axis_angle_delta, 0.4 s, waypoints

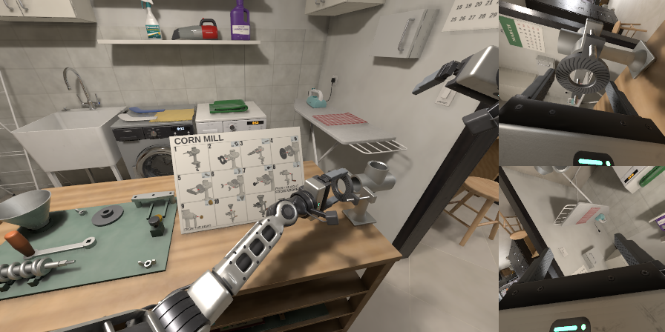R 597 -269 1264, 88 0 -47, 18 93 33, 110. L 614 -121 1009, 71 -71 0, 0 0 -100, 91. Base. Head 14 32. Camera 127 21 1354, 82 20 -53, 24 -97 0

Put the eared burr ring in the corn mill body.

right position: 0.0 0.0 0.0
left position: 0.4 -1.0 0.1; rotation: -0.84 -0.50 -0.20 0.1; gripper: 8.1
base: 0.0 0.0 0.0
head: -0.1 0.0
